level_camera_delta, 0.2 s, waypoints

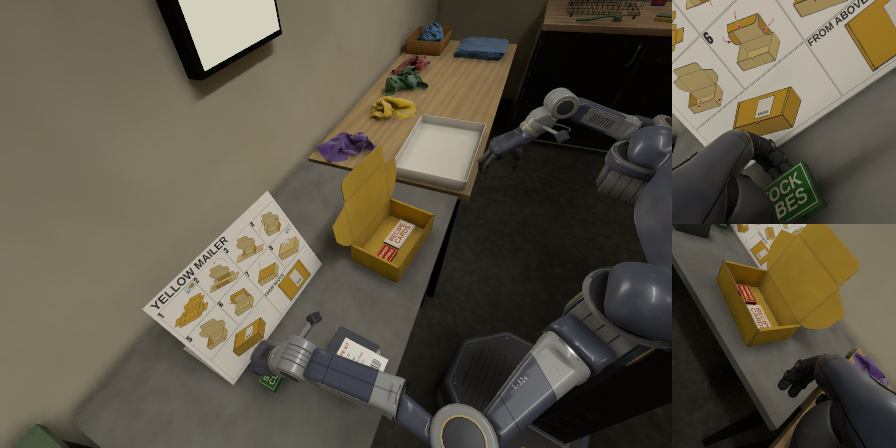R 461 649 805, 0 100 0, -100 0 0, 67, tips 16 6 124, 24 87 125, 7 87 125, -10 40 66, -22 39 59. L -217 816 290, 0 100 0, 89 0 -46, 45, tips 15 -15 124, 24 -75 125, 6 -75 126, -10 -41 57, -22 -41 51. Base. Camera 834, -6 72 69, 100 8 0

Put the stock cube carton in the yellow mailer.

R501500500500500501501t500499500i500500500m500500500r500500500l500500500 L513456513501500500485t501479496i499511498m499511497r500499499l500499499 B500500500
